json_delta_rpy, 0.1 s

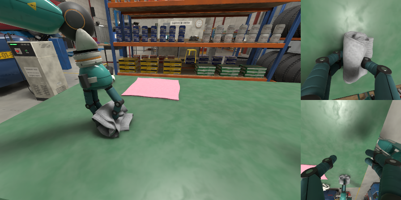R 392 -314 988, -1 30 -96, -100 -2 0, 70, tips 0 -44 145, 12 43 147, -12 43 147. L 471 164 854, -3 -14 -99, -17 -97 15, 19, tips 0 23 145, 12 -14 147, -12 -13 147. Base. Head 6 29. Camera 199 9 1060, 87 9 -48, 10 -99 0

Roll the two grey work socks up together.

{"left": {"position": {"x": 0.0, "y": -0.5, "z": 0.0}, "rotation": {"roll": 0.2, "pitch": 0.0, "yaw": 0.0}, "grip": 0.03}}
